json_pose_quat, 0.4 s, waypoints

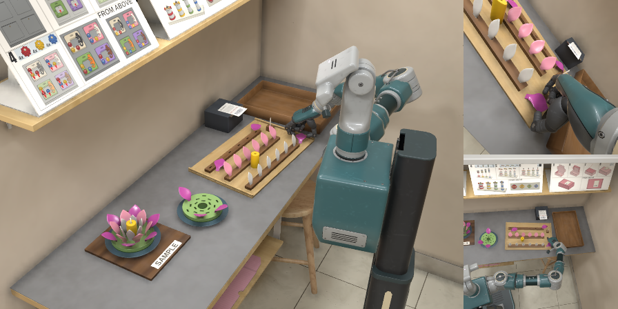R 275 -652 15, 1 -5 -100, 99 10 1, 26, tips 16 18 107, 16 76 108, 6 43 74, -10 40 66, -21 39 60. Base. Camera -10 1113 1125, 25 -79 -56, -95 -30 0
{"arm": {"position": [0.275, -0.652, 0.015], "rotation": [0.022, 0.669, 0.743, -0.015], "gripper": 0.026, "thumb": [0.016, 0.018, 0.107], "index": [0.016, 0.076, 0.108], "middle": [0.006, 0.043, 0.074], "ring": [-0.010, 0.040, 0.066], "little": [-0.021, 0.039, 0.060]}, "base": [0.000, 0.000, 0.000]}

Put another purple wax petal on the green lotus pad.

{"arm": {"position": [0.275, -0.652, 0.016], "gripper": 0.018, "thumb": [0.017, 0.023, 0.107], "index": [0.017, 0.068, 0.108]}}
